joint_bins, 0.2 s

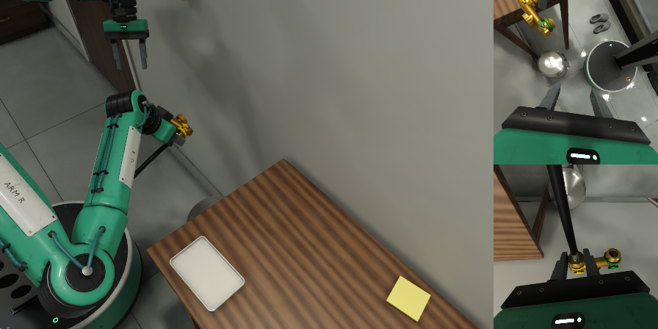R joints 8 61 -30 133 36 -72 42, 466 -299 151, 49 10 -86, -20 98 0, 30. L joints 61 19 -68 99 -95 90 -54, 497 -40 220, -25 -33 -91, -79 61 0, 60. Torso joints 705. Camera 183 -947 891, 39 48 -78, 77 -63 0

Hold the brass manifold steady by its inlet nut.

145 113 111 123 135 127 94 39 126 127 126 124 125 125 125 139 128
